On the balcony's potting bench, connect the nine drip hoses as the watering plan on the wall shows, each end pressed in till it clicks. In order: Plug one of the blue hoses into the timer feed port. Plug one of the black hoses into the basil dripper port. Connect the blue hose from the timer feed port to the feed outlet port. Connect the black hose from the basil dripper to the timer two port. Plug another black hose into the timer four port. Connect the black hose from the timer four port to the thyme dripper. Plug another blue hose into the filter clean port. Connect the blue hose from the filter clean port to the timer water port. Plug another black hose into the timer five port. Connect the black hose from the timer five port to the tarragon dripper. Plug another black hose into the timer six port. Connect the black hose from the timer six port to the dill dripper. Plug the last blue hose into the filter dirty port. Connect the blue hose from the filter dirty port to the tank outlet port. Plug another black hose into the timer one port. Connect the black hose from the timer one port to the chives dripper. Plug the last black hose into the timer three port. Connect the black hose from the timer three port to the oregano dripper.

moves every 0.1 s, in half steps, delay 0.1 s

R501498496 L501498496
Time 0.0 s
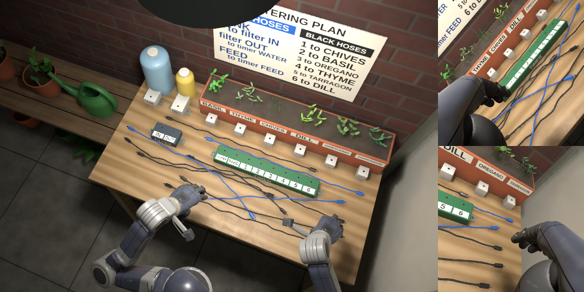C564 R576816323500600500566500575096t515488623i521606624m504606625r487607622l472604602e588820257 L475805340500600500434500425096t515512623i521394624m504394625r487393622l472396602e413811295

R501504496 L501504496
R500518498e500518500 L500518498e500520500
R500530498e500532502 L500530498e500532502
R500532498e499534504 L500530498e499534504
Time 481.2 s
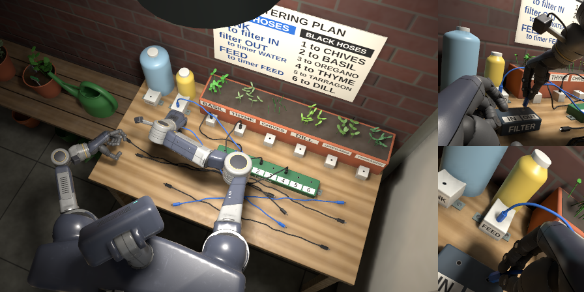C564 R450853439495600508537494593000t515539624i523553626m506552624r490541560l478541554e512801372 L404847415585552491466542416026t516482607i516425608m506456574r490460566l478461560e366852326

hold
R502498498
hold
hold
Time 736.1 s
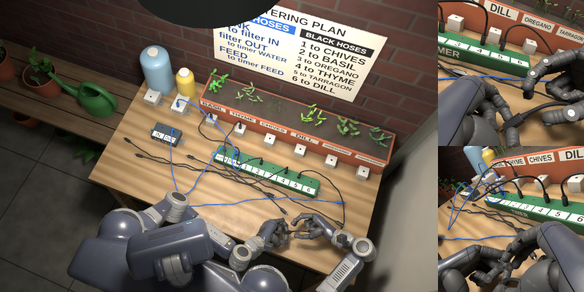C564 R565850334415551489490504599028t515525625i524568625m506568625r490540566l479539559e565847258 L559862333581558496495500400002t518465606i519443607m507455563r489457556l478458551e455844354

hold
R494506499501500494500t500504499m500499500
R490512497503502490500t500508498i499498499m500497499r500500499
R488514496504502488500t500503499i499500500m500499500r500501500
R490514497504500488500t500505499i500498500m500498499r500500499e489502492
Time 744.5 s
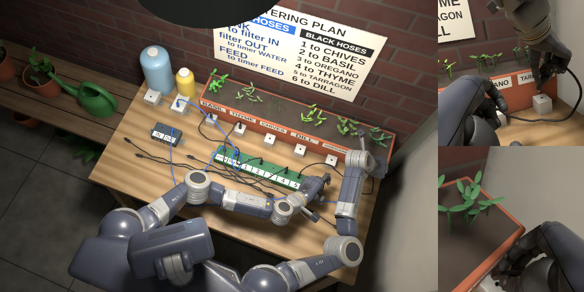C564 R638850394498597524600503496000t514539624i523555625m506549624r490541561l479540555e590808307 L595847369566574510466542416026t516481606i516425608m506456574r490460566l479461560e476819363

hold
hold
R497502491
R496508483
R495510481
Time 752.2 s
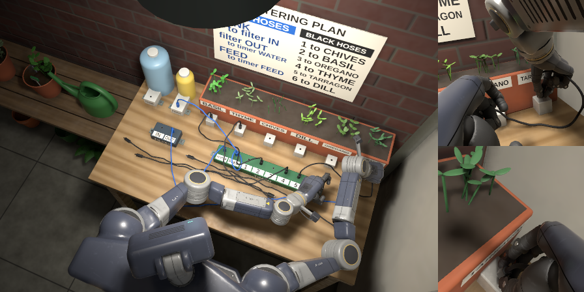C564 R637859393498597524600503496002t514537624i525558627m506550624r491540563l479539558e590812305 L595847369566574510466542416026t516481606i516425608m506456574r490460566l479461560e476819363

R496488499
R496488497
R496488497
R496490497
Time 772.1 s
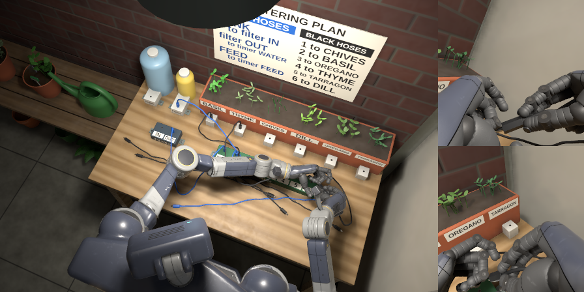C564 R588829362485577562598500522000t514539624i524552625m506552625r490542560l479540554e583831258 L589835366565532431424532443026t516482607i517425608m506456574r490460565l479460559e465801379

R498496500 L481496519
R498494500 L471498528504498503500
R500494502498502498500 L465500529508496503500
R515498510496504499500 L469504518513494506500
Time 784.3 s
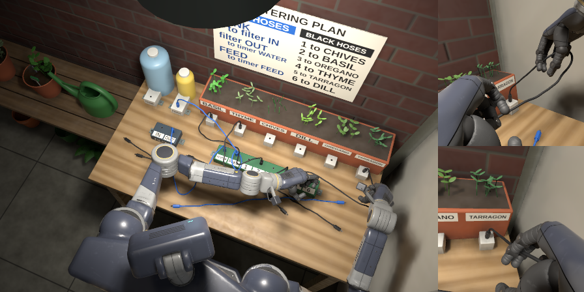C564 R623829359477593529579501561026t515527624i523565625m506571626r490540566l479539559e592816260 L576834364562574475428542445018t517476606i517430608m506456574r490460566l479461560e449809383

Ri501502500m500494498l499500500
Rm500493498
hold
Rm500493499
hold
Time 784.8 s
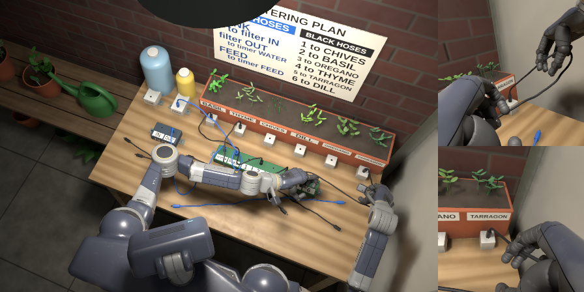C564 R623828358476593529579501562026t515527624i524567625m506568625r490540566l478539560e592817259 L576834363562574475428542445018t517476606i517430608m506456574r490460566l479461560e449809383

L497496495
Rr501500500
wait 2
R495498505495502503500m501494498l500500499
R490504515488502510500
R486508522484502512500r499500500
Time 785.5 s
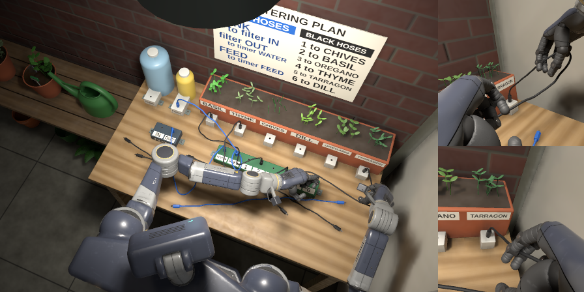C564 R622829359475593527579503561025t515527624i524567625m506566626r491540566l479539560e593816260 L576833363562574475428542445018t517476606i517430608m506456574r490460566l479461560e449809383

R486512524484502514500m500497498 L496500499
R486514526484502514500m500498499
R488514524484502514500i500502501m499499499l501500500
R489510519484500514500m499500500
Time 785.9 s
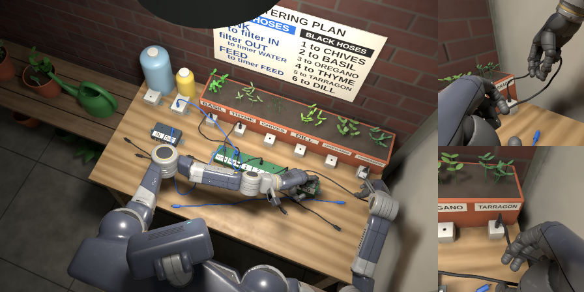C564 R620831363466593516578518559023t515527624i524565625m507564624r490540566l478539559e596811269 L576833363562574475428542445018t517476606i517430608m506456574r490460566l479461560e449809383

R494502513482500513500i500503501l501499501
R497498510482502513500m500501501
R499496506484502514500
R499496504484500514500m501501500e506466539
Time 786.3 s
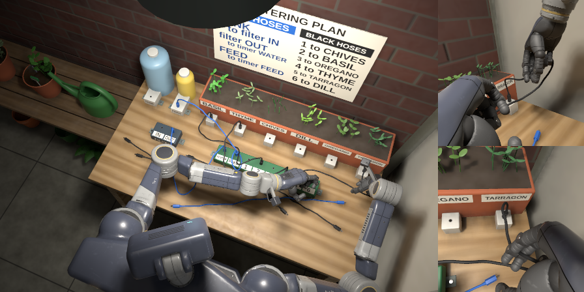C564 R618833366456590504576535555024t515527624i524566626m506565624r490540566l479539560e598805279 L576833363562574476428542445018t517476606i517430608m506456574r490460566l479461560e449809383

R499496504484500514500m501501500
R499494506484502514500
R497494506484502514500m500502500l500500499
R497496504484500514500m500502501
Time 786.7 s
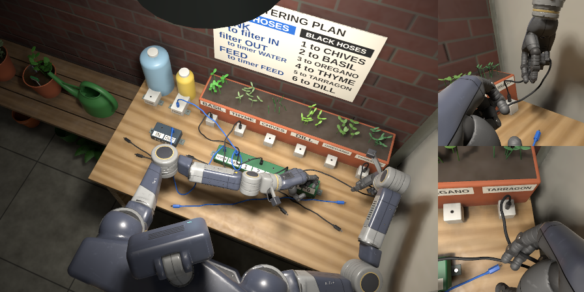C564 R618832367446584493572550549024t515527624i524567626m506565625r490540566l479539560e599799287 L576833363562574476428542445018t517476606i517430608m506456574r490460566l479461560e449809383

R499496504484500514500l500501499
R499496506482500513500
R499496506482500511500
R497496504484500512500
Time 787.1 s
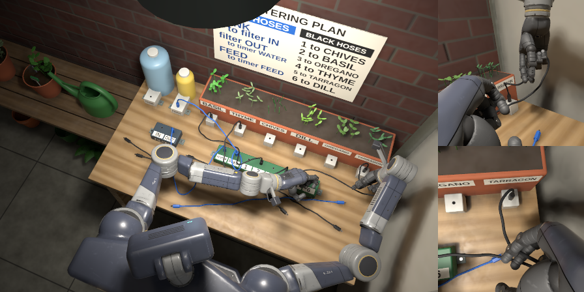C564 R618831368437576483565563541025t515527624i524567626m506567626r490540566l479539559e597793298 L576833363562574476428542445018t517476606i517430608m506456574r490460566l479461560e449809383

R497496504484502514500i499500500
R499498504484502512500
R498498502486500510500l500500501
R494496497
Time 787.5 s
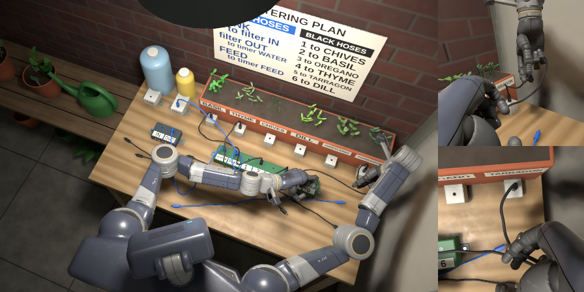C564 R618830369430567474559574532025t515527624i523567626m506567626r490540566l479539559e592787312 L576833363562574476428542445018t517476606i517430608m506456574r490460566l479461560e449809383

hold
Ri500500499l500499500
hold
hold
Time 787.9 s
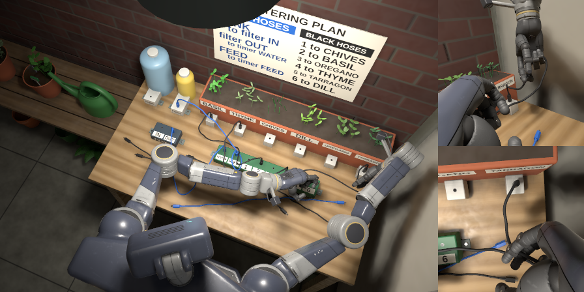C564 R618830369428564472557577530025t515527624i523567625m506567626r490540566l479539560e589784316 L576833363562574476428542445018t517476606i517430608m506456574r490460566l479461560e449809383

hold
R494500499m501500499
R494500499
Ri500501501l501500499
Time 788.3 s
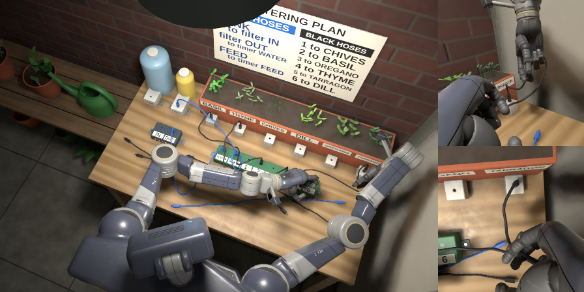C564 R618830369428564472557577530025t515527624i523566625m506567625r490540566l478539560e589784316 L576833363562574475428542445018t517476606i517430608m506456574r490460566l479461560e449809383

R494498497
hold
Rl500501500
Rt503501501i501504501m500501501
Rt522509499i503525500m500515504r500498506l500500501
Rt543528489i507553490m500542504r498509535l499500517
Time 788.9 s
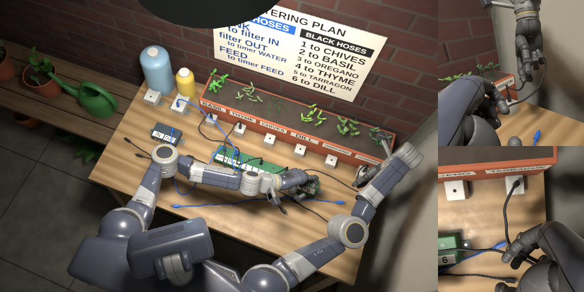C564 R618830369429564472557577530028t522529625i525573627m507571626r490540568l479539560e589784317 L576833363562574475428542445018t517476606i517430608m506456574r490460566l479461560e449809383

Rt548546472i509567475m500569488r493552553l490524542
Rt529551465i507551471m499566476r487602524l476567534
Rt511534473i504529476m499546471r489595493l473580505
Rt500518486i502514484m500524476r495553477l480560478
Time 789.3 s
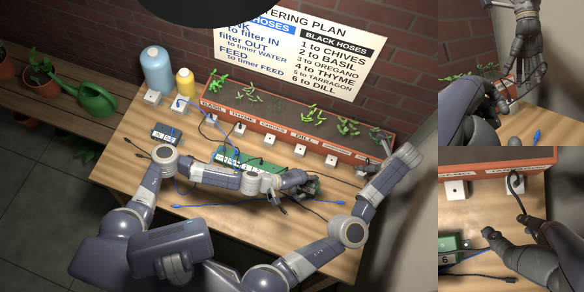C564 R618830369428564472557577530049t571577595i533638603m505643613r480614618l463583606e589784317 L576833363562574475428542445018t517476606i517430608m506456574r490460566l479461560e449809383

Rt499507495i501509487m500511487r498523476l493530472
Rt498503499i501506490m500503496r498514481l498514478
Rt499501499r498511483l499508486
Rr498506490l500501499
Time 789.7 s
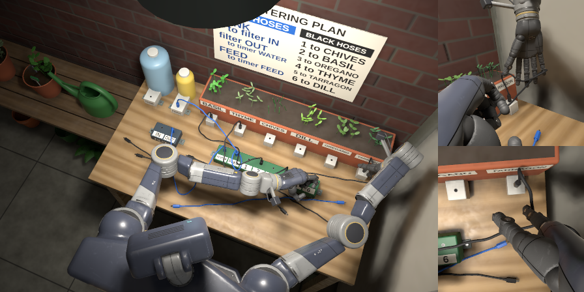C564 R618830369428564472557577530050t569588587i535646593m505658597r477651590l451630572e589784317 L576833363562574475428542445018t517476606i517430608m506456574r490460566l479461560e449809383

Rr499503494l499497505
Ri500503495m501499501r499502496l499495509
Ri500502495r499501498l499495507
Ri500502495m500499501r500501499l499496506
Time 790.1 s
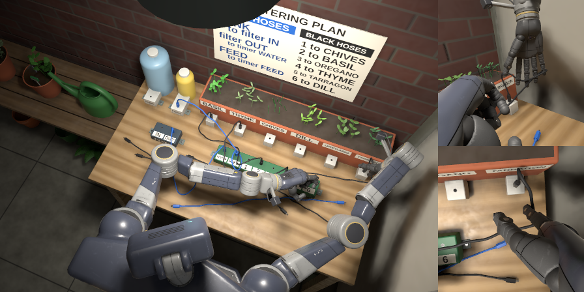C564 R618830369428564472557577530050t569588586i534647592m506657597r476651588l450627577e589784317 L576833363562574475428542445018t517476606i517430608m506456574r490460566l479461560e449809383

Ri500502495r500500499l499496505
Ri500502495r500499500l500497504
Ri500502494m499500500r500499500
R494496497i500503493r500501500
